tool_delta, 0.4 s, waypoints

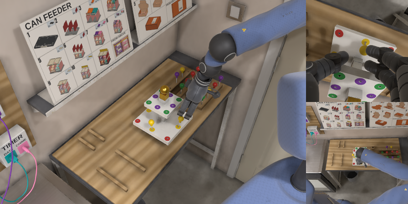R 144 906 864, -22 97 15, -38 6 -92, 29, tips 0 -26 177, 15 25 178, -15 25 178. Base. Camera 1091, 1 71 70, 100 -1 0

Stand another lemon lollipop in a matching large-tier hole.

R534342528484499465501t500500500i500500500m500500500 B500500500
